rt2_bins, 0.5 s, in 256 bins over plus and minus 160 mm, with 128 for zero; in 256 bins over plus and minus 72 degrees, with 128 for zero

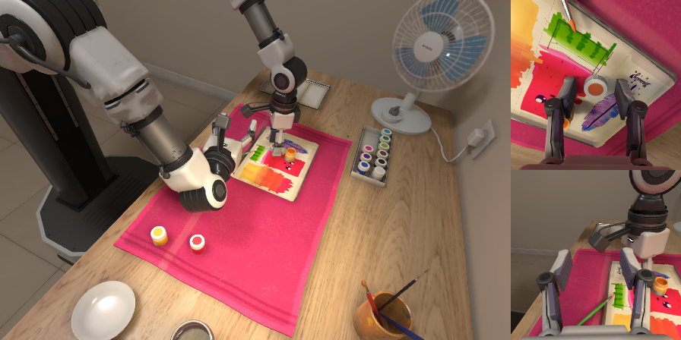R 603 30 899, -18 98 0, 98 18 0, 60. L 674 141 773, 0 0 -100, -50 87 0, 49. Camera 819 -437 1301, -22 64 -74, 91 41 9

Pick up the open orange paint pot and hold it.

0 128 128 128 128 128 128 96 129 128 144 128 128 129 127
